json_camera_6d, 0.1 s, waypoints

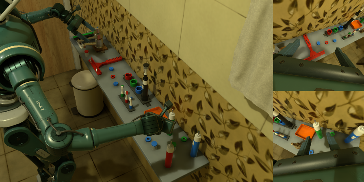R 126 125 1120, 39 3 92, 86 34 -38, 48. L -262 -316 1506, 76 54 36, -13 67 -73, 110. Camera 1003, 0 -74 -67
{"right": {"position": [0.126, 0.125, 1.120], "rotation": [0.324, -0.940, -0.105, 0.863, 0.339, -0.375], "gripper": 0.048}, "left": {"position": [-0.262, -0.316, 1.506], "rotation": [0.637, -0.506, -0.581, -0.133, 0.671, -0.730], "gripper": 0.110}}

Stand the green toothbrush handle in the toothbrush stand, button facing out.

{"right": {"position": [0.138, 0.126, 1.155], "rotation": [0.323, -0.940, -0.105, 0.863, 0.339, -0.375], "gripper": 0.048}, "left": {"position": [-0.262, -0.316, 1.506], "rotation": [0.637, -0.506, -0.581, -0.133, 0.671, -0.730], "gripper": 0.110}}
